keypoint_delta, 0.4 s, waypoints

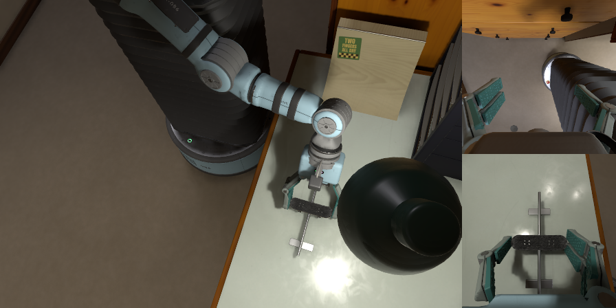R 48 847 218, -18 84 -51, -95 0 33, 94. L 65 683 1003, 0 100 0, -32 0 -95, 120. Camera 1645, -15 91 38, 99 16 0

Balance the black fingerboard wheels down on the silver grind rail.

R499502500498500503506500497 L500500500
